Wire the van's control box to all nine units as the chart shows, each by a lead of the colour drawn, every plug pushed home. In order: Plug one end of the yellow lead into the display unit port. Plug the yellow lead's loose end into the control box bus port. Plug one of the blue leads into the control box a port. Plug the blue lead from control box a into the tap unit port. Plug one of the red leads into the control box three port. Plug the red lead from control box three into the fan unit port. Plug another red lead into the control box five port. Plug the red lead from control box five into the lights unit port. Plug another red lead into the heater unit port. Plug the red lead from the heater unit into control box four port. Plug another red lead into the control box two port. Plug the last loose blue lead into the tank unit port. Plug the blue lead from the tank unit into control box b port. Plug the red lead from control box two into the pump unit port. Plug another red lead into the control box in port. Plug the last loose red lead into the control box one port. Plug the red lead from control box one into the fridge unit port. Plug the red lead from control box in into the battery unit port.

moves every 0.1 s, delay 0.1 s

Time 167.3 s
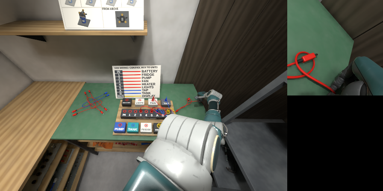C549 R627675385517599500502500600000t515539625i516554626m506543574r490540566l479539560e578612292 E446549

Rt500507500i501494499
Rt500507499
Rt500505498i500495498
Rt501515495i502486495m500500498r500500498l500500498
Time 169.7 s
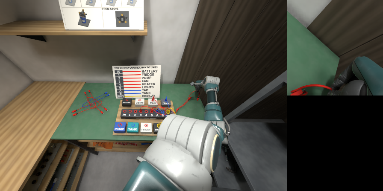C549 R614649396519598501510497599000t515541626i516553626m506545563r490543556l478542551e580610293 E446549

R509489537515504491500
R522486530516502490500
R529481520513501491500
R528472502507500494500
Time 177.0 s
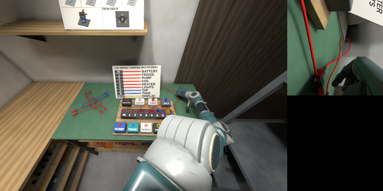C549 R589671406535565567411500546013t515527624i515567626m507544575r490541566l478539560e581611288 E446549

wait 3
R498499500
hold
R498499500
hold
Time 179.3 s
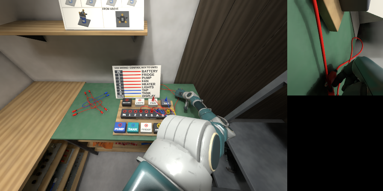C549 R589676406543567561414510549013t515527624i515567626m507544575r490541566l478539560e583608292 E446549

R498499499500500500500t500505500i501494500
R499499499t500505500i501493500
Rt500504500i501494500
Rt500505500i501493500
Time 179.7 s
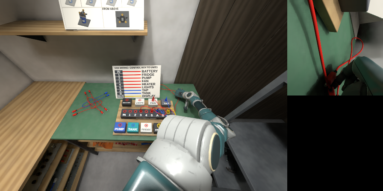C549 R589676406542567561414510549005t515533624i515561626m507544575r490541566l478539560e583608291 E446549

Rt500504499i501493498m500500499
R499499499t502515494i503483493m500500497r500500498l501500498
R499494499t503524490i505475488r500500497e504494502
R499487499t502517493i503484493m500500497l501500497
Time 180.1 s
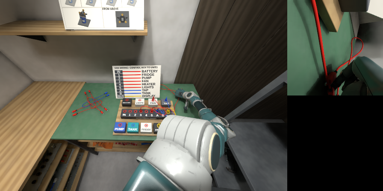C549 R589676406542567561414510549002t515534625i516557626m507544574r490541565l479539559e583608291 E446549

R499479499t501513496i502488496m500500497r500500497
R498477499m500500497r500500497l501500497
R498484499m500500497
Rt500512496i502487495m500500497r500500497l500500498
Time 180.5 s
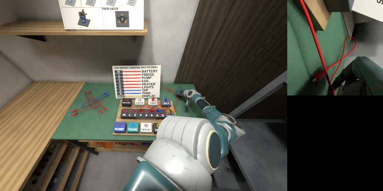C549 R589669406542567561414510549001t516535624i516557626m507544570r490541562l479539556e588601290 E446549

Rm500500497l500500498
hold
R498497499m500500497r500501498l500501498
R498486499499501501500
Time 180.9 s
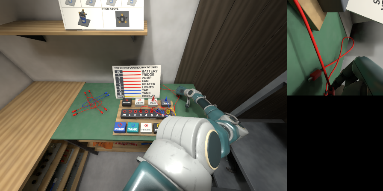C549 R589668406542567561414510549001t515535624i516557626m507544566r490540559l479539553e589601290 E446549

R497473499498502502500
R494460499495503503500m500501498r499501498l500501499e511482501
R490451498491505506500e504494500
R485450497489508508500t501514495i503486495l500501499e497503503
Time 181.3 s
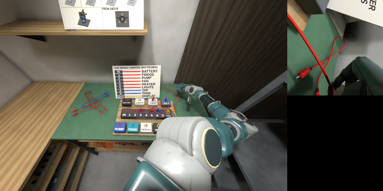C549 R588658405542571557415509551001t515535624i516557626m507545564r490541557l479541552e593594289 E446549

R479455496487509510500t501517494i503483493r500501499e498498509
R471463495487509511500t501520493i503481492e499493514
R464471493487509511500t502522491i504478490r500501500e493501516
R459478491488510511500t502520492i504480491e491505516
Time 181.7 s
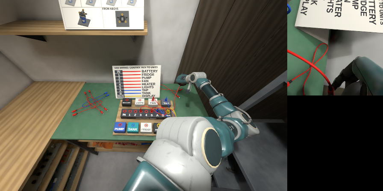C549 R579639403536585538420507560001t515535624i516557626m507545563r490542556l478542551e593593292 E446549

R456484491489510511500t501516494i503484493
R455487490489509512500t501514495i503485494
R456488490489509513500t501512496i502488495
R456489490490509513500
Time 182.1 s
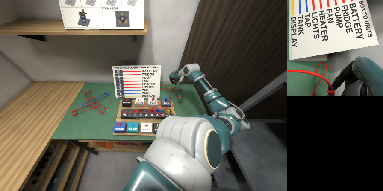C549 R560631399525595518428505570001t515535624i516557625m507545563r490543556l478542551e590594297 E446549

R456490490490509513500
R456490489490509513500i502487496
R457490489491509513500
R457491489492509514500
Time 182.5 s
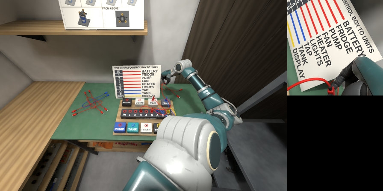C549 R541627394507600501438503578001t515535624i516557625m507545563r490543556l478542551e587595303 E446549

R457492489492510515500
R457493489492510515500
R457494488493509514500
R457498488494509515500e490510502
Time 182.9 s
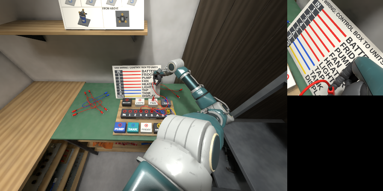C549 R521624389485598489449501586001t515535624i516557626m507545563r490543556l478542551e583598306 E446549

R458503488494510515500
R462513489494510515500t501513496i503485495
R467524491495509515500t501512496i502487495
R475536492496509516500t501513496i502486495
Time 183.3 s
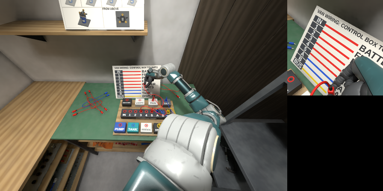C549 R502626384462591484462500593001t515535624i516557626m507545563r490543556l478542551e578604306 E446549

R483544494496509515500t502517494i503483493
R490549495497508512500t502519493i504481492
R495550497498506508500t503522491i504478490
R498539498499503504500t503524490i501476488
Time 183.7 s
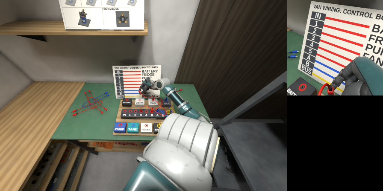C549 R493644382442580485475500597001t515535624i520556626m507545563r490543556l478542551e570617296 E446549

R499524498t505526488i500473486
R500510499t506523491i504477489
Rt505515495i502485494r500501499
Rt505512497i501488496
